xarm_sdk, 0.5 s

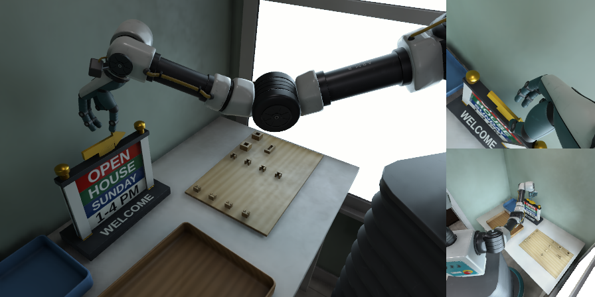R 648 -464 304, -1 9 -100, 84 -54 -6, 31, tips 16 23 124, 24 70 125, 4 69 125, -10 40 65, -21 39 58. Base. Camera 558 217 698, -24 -78 -58, -96 27 3
arm.set_servo_cartesian([648.2, -464.0, 304.1, -176.6, -3.9, 56.7])
arm.set_gripper_position(277)
arm.move_thumb(15.5, 23.3, 123.8)
arm.move_index(23.9, 70.2, 125.4)
arm.move_middle(3.7, 68.9, 125.3)
arm.move_ring(-9.5, 40.4, 64.7)
arm.move_little(-21.1, 38.6, 57.6)
base.move(0.0, 0.0, 0.0)

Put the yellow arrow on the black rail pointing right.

arm.set_servo_cartesian([578.3, -465.0, 347.0, -176.4, -3.9, 56.7])
arm.set_gripper_position(278)
arm.move_thumb(15.3, 22.9, 123.8)
arm.move_index(24.0, 69.8, 125.5)
arm.move_middle(5.7, 69.9, 125.3)
arm.move_ring(-9.5, 40.3, 65.9)
arm.move_little(-21.1, 38.5, 59.1)
base.move(0.1, 0.1, 0.0)
